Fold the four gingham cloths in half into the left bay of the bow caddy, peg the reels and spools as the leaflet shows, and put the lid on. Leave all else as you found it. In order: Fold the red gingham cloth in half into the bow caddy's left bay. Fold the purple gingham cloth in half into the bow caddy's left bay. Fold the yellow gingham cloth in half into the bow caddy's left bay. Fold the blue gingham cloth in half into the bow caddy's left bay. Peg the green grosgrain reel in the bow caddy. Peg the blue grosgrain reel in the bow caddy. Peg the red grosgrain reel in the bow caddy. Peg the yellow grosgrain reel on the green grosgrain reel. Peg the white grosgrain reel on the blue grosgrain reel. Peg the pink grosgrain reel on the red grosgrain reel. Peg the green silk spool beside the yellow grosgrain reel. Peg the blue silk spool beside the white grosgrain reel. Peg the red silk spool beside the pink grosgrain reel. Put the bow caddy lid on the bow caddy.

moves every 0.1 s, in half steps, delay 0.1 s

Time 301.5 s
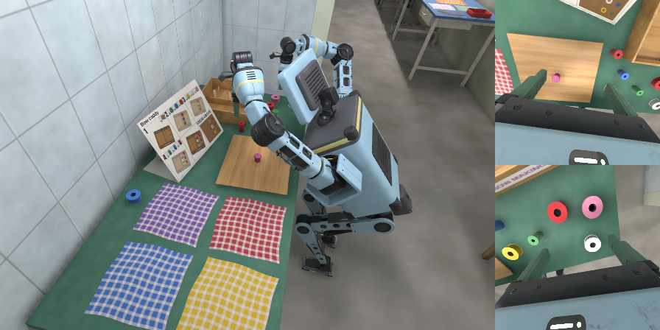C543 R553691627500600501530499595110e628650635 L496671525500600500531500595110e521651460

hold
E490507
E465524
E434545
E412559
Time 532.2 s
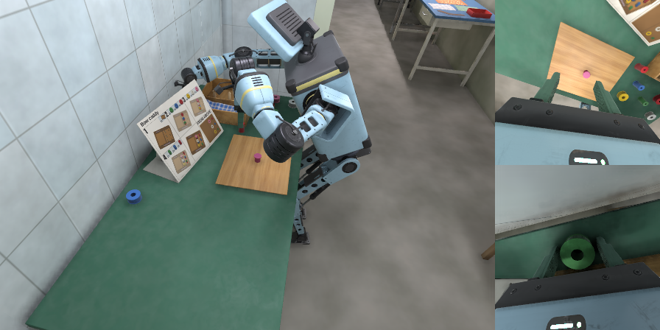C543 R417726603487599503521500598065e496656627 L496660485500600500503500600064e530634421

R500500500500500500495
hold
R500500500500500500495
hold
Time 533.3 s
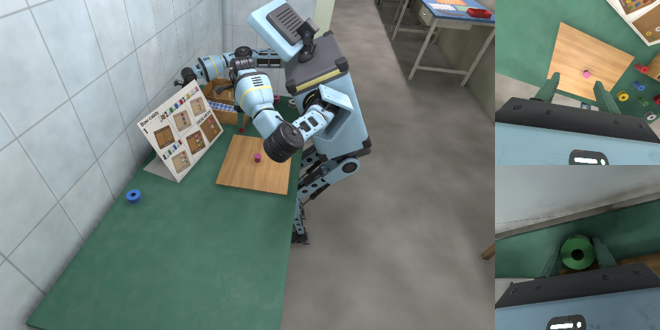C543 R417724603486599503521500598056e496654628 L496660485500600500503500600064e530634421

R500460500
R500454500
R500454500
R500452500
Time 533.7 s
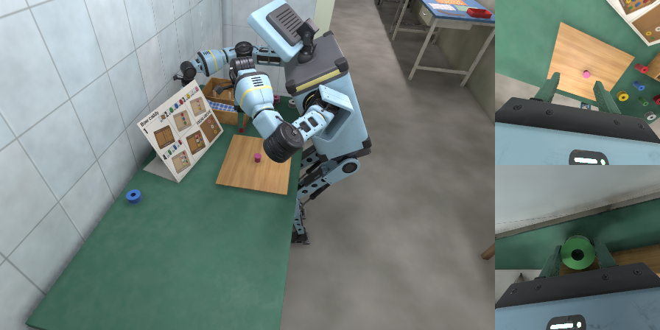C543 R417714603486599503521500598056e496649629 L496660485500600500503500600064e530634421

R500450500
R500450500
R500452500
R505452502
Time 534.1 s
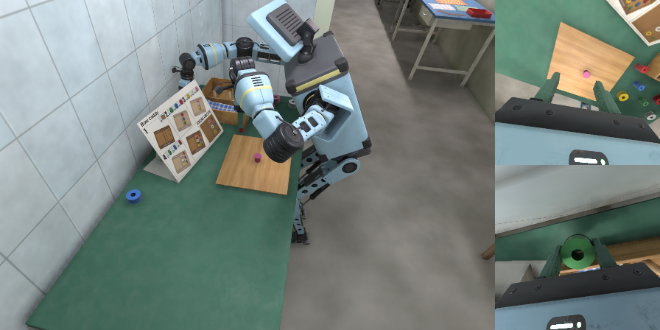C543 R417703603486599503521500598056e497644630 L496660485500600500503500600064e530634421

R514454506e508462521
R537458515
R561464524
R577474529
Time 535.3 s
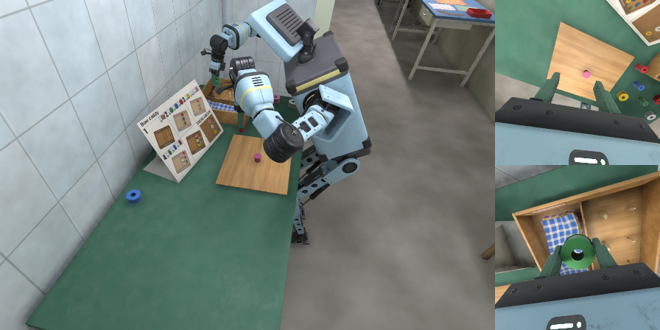C543 R461687620485599503521500598056e523627673 L496660485500600500503500600064e530634421

R577500520e551500544
R576502518e551498540
R576504518
R576504518
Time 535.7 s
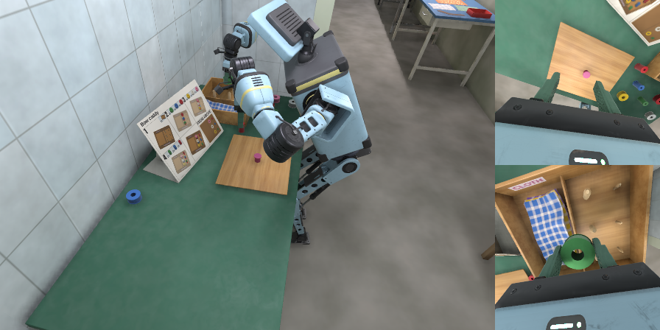C543 R477688625486599503521500598056e534628682 L497660485500600500503500600064e530634421

R575504517
R572504516
R565502515e545526529
R551502513e535526521
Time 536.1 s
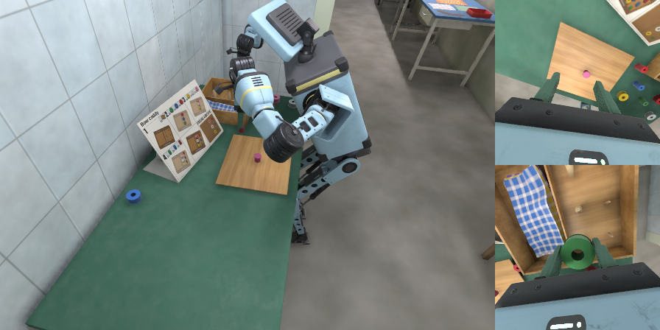C543 R493688628486599503521500598056e545633690 L497660485500600500503500600064e530634421

R536502509
R518502505
R507500501
hold
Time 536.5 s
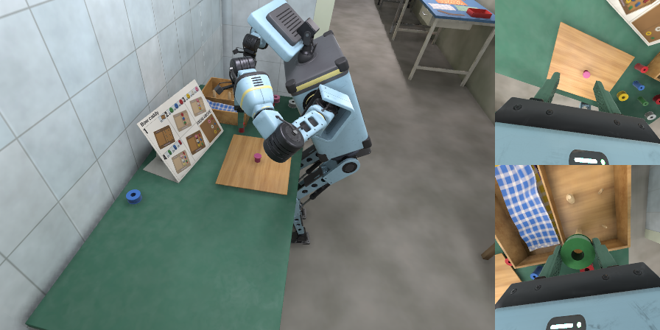C543 R498689630486599503521500598056e549635692 L496660485500600500503500600064e530634421

hold
R498508501
R498518501
R498528501
R500534500
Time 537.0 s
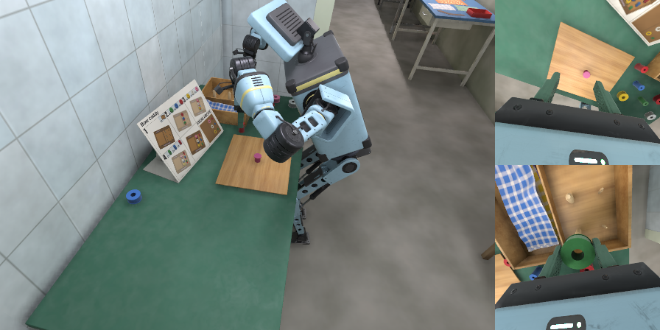C543 R498691630486599503521500598056e549637692 L496660485500600500503500600064e530634421

R500540500
R500544500
R500544500
R500542500
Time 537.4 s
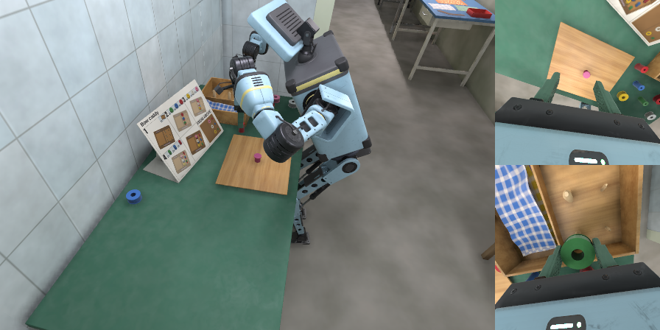C543 R498700630487599503521500598056e548640692 L496660485500600500503500600064e530634421

R498534501
R500526500
R500520500
R500516500e496500497
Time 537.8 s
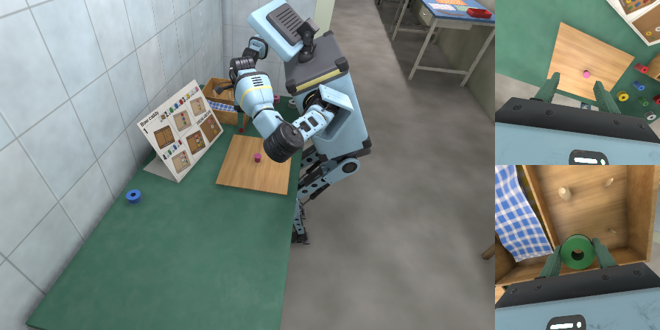C543 R497707630486599503521500598056e547642692 L496660485500600500503500600064e530634421

R500516500e497498499
R500516500
R500516500
R503518501
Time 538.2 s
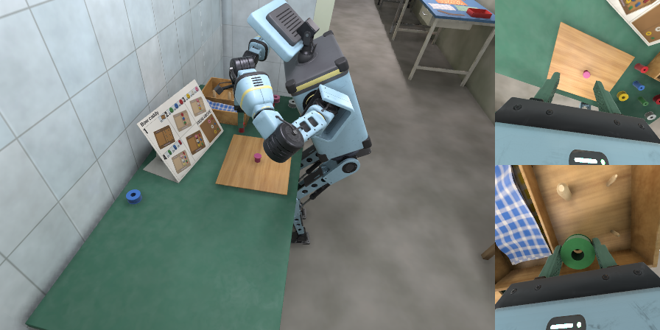C543 R497711630485599503521500598056e546642692 L496660485500600500503500600064e530634421

R504516500
R504510500
R504506500
hold
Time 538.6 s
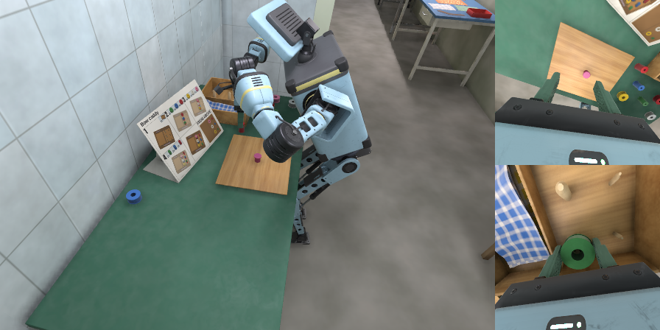C543 R497713630485599503521500598056e546643692 L496660485500600500503500600064e530634421

hold
R505506502
R505512502
R504518500
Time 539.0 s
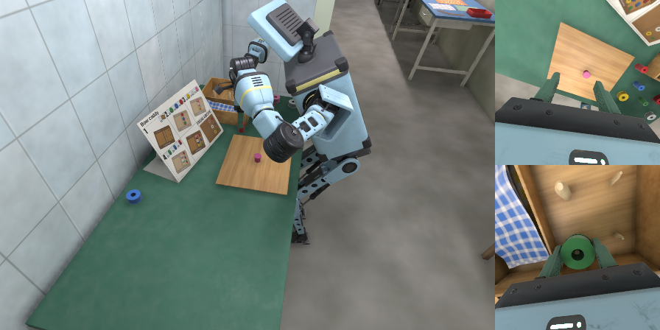C543 R497714630485599503521500598056e546644692 L496660485500600500503500600064e530634421

R504522500
R505526502
R505526502
R505526502
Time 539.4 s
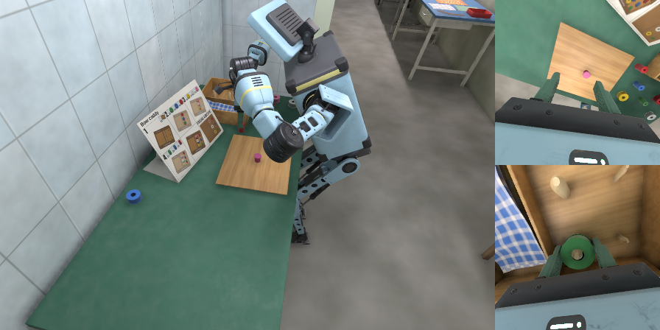C543 R497719630486599503521500598056e545645692 L496660485500600500503500600064e530634421

R505524502
R504520500
R504514500
R505508502
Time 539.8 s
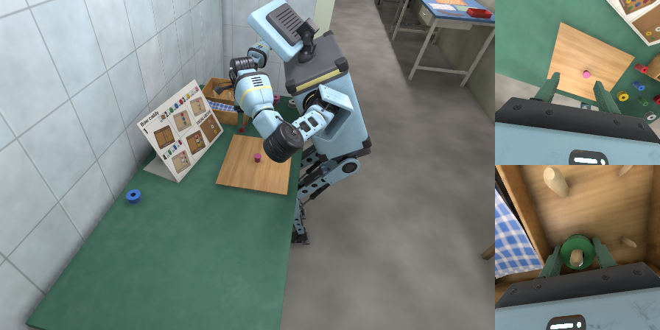C543 R497723630486599503521500598056e544647691 L496660485500600500503500600064e530634421

hold
hold
R503502501499500498510
R501502502
hold
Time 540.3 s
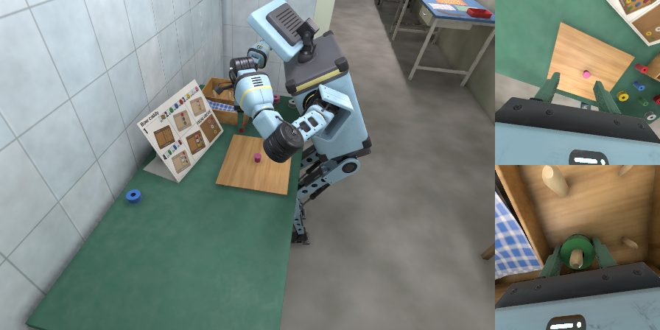C543 R497724630486599502520501598065e544647691 L496660485500600500503500600064e530634421

R500500500
R500492500
R500480500
R500468500e503484501
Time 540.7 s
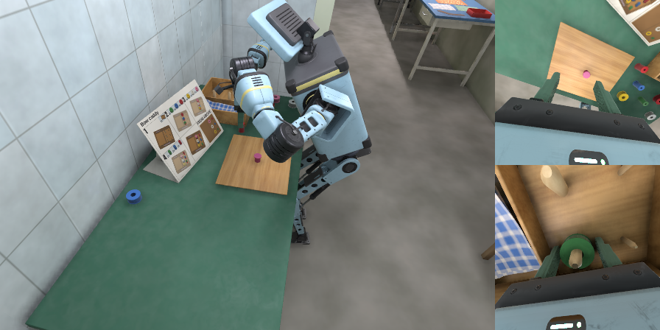C543 R497722630486599503521500598066e544646691 L496660485500600500503500600064e530634421

R499460498e506480499
R499454498
R498450501
R498450501
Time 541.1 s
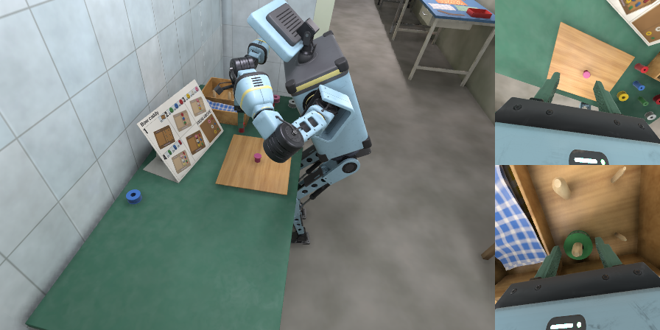C543 R497713630486599502521500598066e546643692 L496660485500600500503500600064e530634421

R500450500
R499450498
R498450496
R495448485501500497500e486468489
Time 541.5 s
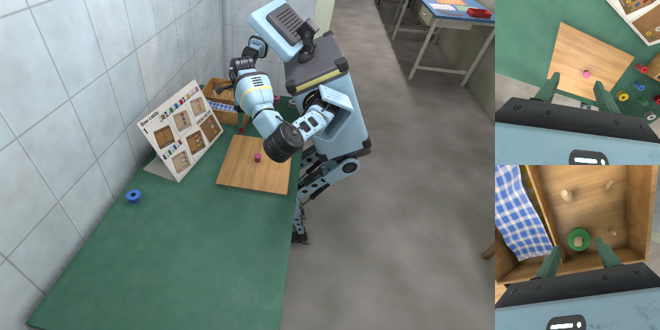C543 R497702630486599502521501598066e547640692 L496660485500600500503500600064e530634421

R492446470500500496505
R487446455499498494500
R483450444499498494505
R481450438499498494500
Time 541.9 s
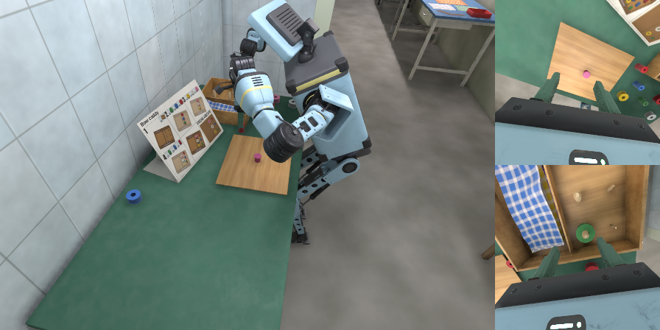C543 R495690622490599502520500598073e538631686 L497660485500600500503500600064e530634421

R483452437498498492503
R483450437498498492500
R482450440498498492500e457458448
R483454444499498494500
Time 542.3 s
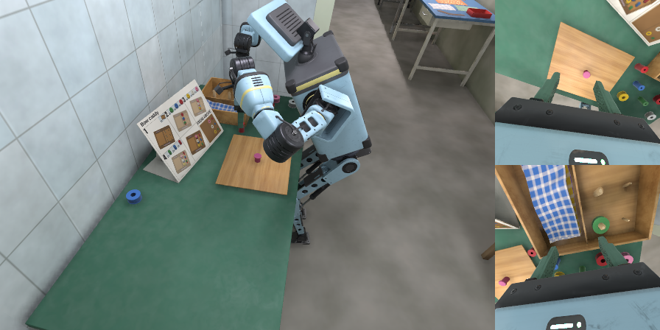C543 R491679608495600501519500598076e528622675 L496660485500600500503500600064e530634421

R485458447497498495504
R488466457497498495500
R490476471
R495488485
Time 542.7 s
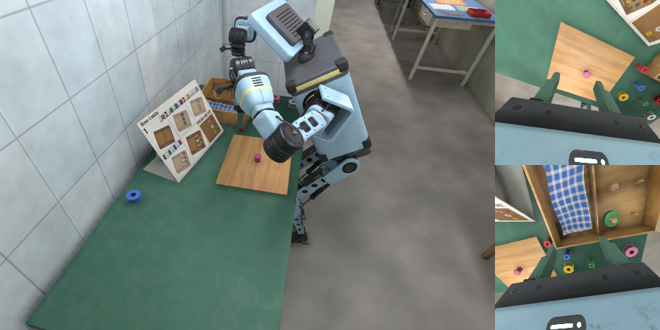C543 R488671598500600500517500598080e522618667 L496660485500600500503500600064e530634421

hold
hold
hold
hold
